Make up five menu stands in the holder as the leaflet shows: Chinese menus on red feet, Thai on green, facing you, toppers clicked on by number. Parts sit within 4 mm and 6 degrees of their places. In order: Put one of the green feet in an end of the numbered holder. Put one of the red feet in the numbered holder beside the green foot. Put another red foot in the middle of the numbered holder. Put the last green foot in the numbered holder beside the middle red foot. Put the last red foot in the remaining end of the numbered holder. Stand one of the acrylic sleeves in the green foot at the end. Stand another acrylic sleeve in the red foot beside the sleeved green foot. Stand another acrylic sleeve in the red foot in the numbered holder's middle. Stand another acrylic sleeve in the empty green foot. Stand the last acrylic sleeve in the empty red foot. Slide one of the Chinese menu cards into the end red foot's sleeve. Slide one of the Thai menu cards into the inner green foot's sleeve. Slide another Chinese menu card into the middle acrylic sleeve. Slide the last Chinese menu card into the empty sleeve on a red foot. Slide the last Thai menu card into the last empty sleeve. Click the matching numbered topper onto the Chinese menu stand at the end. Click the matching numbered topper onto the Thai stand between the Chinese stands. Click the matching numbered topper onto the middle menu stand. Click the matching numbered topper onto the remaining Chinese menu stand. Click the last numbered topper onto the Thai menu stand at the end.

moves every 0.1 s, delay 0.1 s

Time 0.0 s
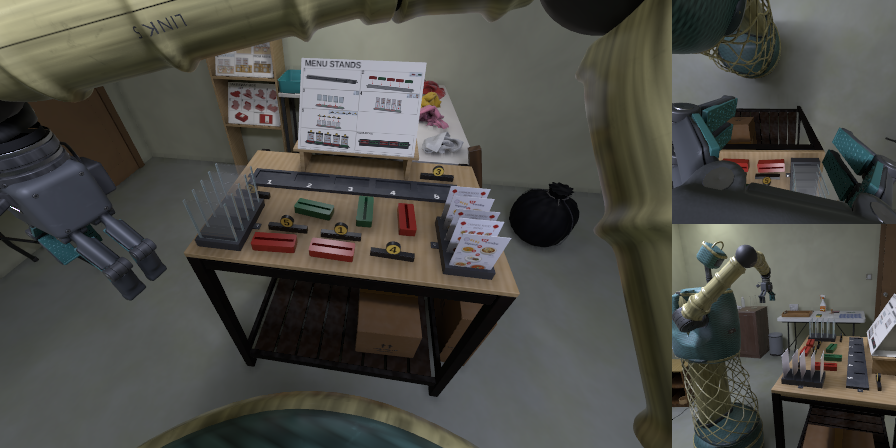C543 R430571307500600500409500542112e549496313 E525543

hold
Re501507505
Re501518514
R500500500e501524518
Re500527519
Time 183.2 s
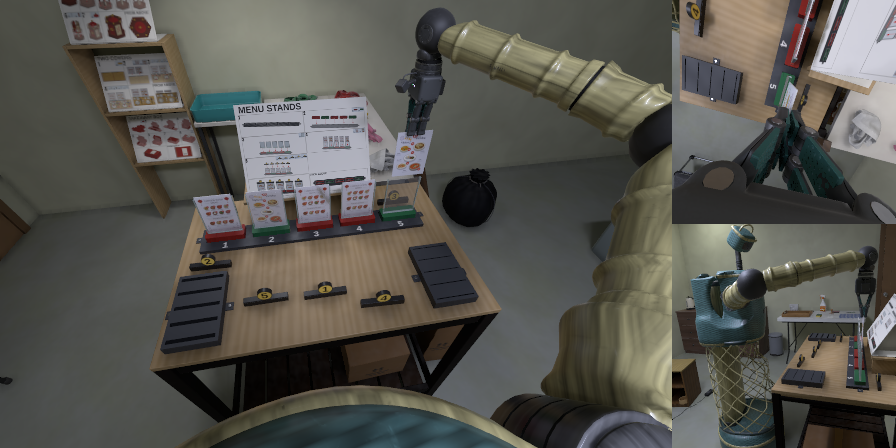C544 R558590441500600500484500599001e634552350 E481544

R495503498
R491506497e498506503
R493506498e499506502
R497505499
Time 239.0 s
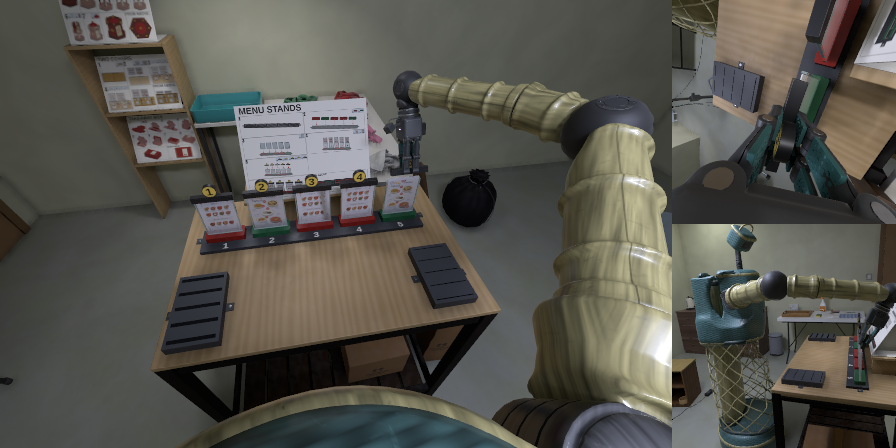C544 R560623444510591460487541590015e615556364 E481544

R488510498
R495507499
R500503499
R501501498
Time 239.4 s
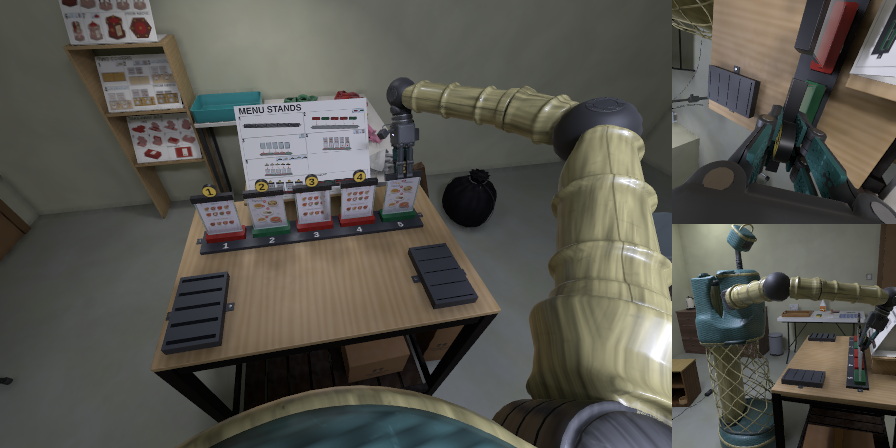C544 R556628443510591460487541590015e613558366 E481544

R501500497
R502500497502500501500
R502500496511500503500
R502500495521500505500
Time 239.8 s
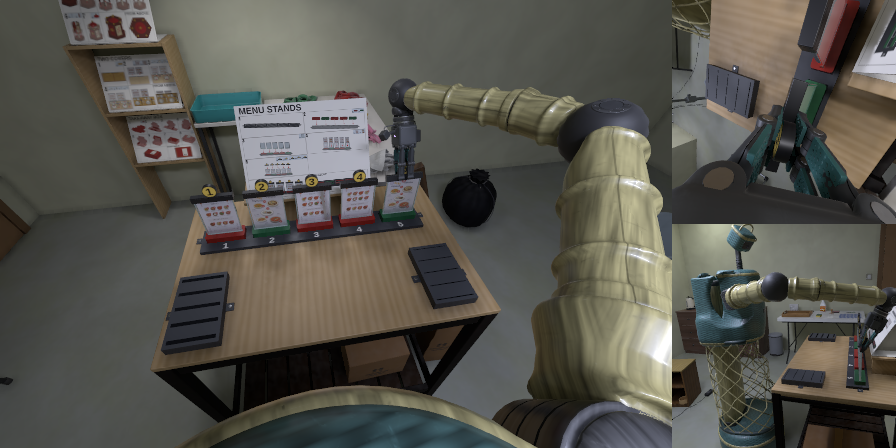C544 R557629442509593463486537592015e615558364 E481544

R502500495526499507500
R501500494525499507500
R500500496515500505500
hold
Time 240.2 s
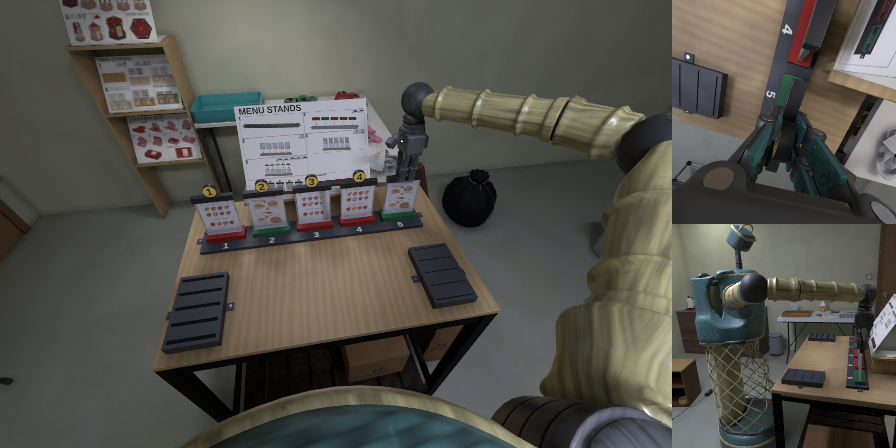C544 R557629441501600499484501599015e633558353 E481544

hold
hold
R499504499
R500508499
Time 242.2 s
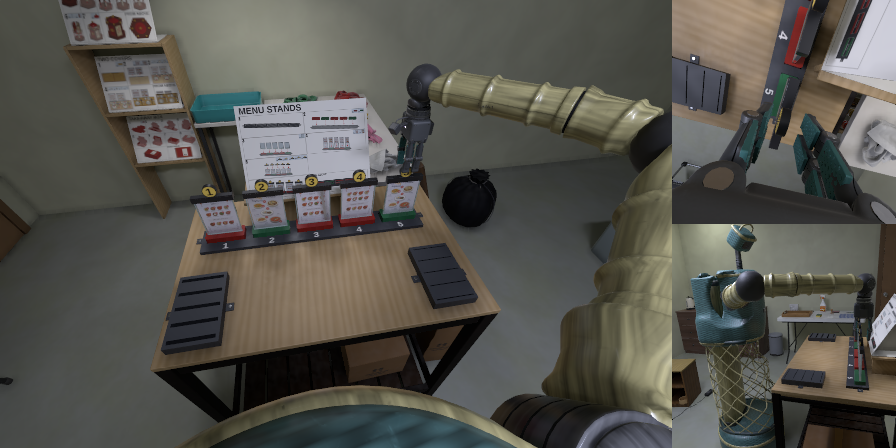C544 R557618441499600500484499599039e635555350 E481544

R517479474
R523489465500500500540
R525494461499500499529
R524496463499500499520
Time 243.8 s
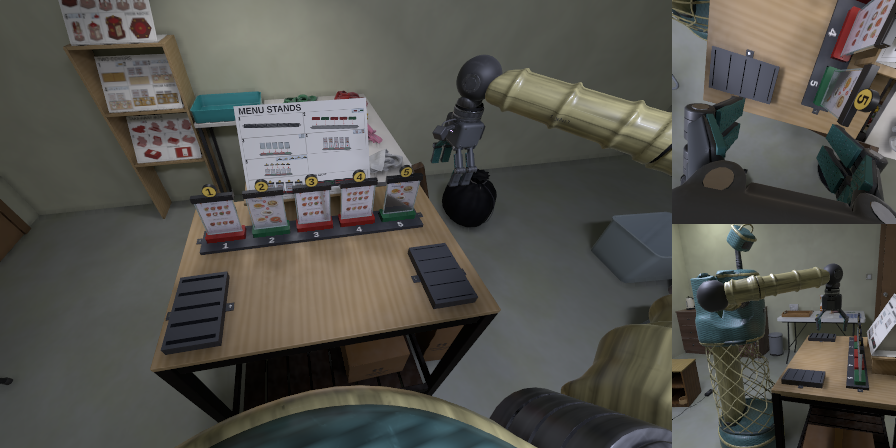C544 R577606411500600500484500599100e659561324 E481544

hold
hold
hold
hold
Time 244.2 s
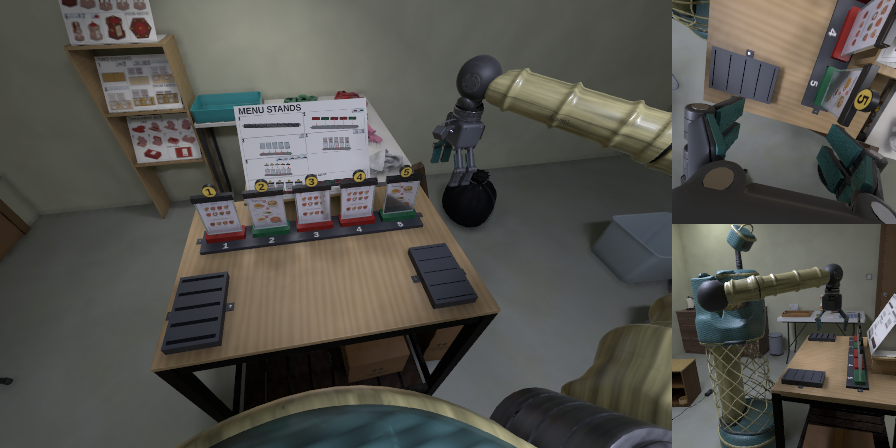C544 R577606411500600500484500599100e659561324 E481544

done
